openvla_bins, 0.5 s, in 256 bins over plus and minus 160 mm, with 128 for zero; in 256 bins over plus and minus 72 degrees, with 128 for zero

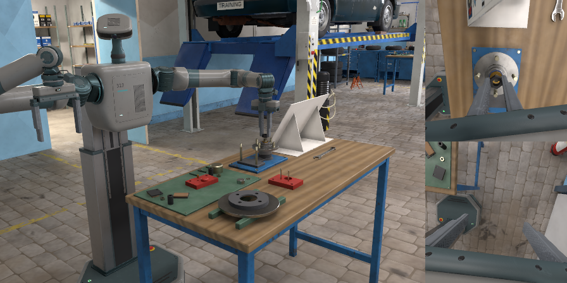R -521 -27 1376, 3 96 27, -67 22 -71, 128. L 257 -37 1962, 3 96 26, 85 11 -51, 26. Base. Camera 621, -3 -96 -27

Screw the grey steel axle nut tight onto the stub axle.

128 128 128 128 128 128 255 128 138 130 128 128 128 33 128 128 128
